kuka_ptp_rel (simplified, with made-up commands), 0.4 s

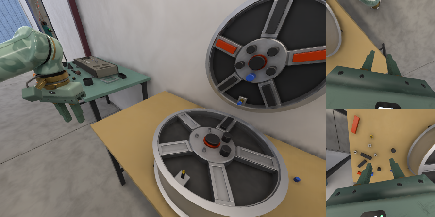R joints 115 84 -76 116 163 -147 94, 391 -420 282, 1 0 -100, 0 100 0, 50. L joints 155 85 -120 117 156 -137 101, 385 424 268, -1 0 -100, -28 96 0, 35. Torso joints 235. Base. Head 21 34. Camera 194 34 527, 77 30 -57, 37 -93 0

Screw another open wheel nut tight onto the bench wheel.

R: PTP_REL {A1 0.08, A2 -0.25, A3 -0.05, A4 0.02, A5 0.12, A6 -0.11, A7 0.36}
L: PTP_REL {A1 -0.13, A2 0.08, A3 -0.03, A4 -0.23, A5 -0.20, A6 0.09, A7 -0.37}
SET_base({forward 3.2, left 4.9, turn_left 1.91})
